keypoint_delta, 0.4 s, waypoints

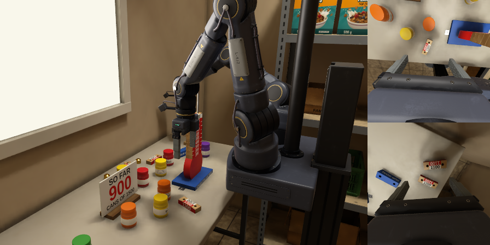R -9 496 1614, -1 100 -1, 4 1 100, 107. L 11 405 976, 0 100 0, 46 0 89, 107. Base. Camera 626, 0 30 95, 100 -1 0

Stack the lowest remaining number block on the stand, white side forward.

R481557527504500501501499501 L500500500 B500500500
